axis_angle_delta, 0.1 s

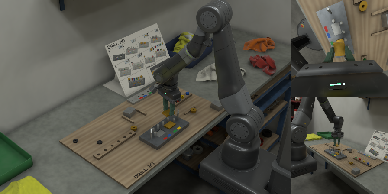R 442 -6 135, 0 -1 -100, 98 -21 0, 34. Base. Camera -458 1136 1163, 56 -62 -55, -74 -68 0

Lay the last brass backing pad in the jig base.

position: 0.2 4.2 -1.6; rotation: 0.07 0.04 1.00 7.8; gripper: 2.4
base: 0.0 0.0 0.0
